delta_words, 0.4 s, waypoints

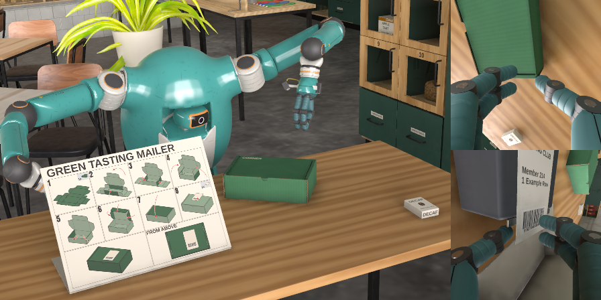R -386 745 1671, 78 58 24, 56 -81 18, 30, tips 0 -24 145, 12 23 147, -12 23 147. L 207 645 1977, -16 94 -29, 43 33 84, 21, tips 0 20 145, 12 -18 147, -12 -18 147. Base. Camera 1608, -2 34 94, 100 5 0

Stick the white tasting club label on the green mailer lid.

R right 2 down 1 away 1 tipaway 0 close 14t500508500i500492500m500492500 L right 0 open 1t500500500i500500500m500500500 B500500500
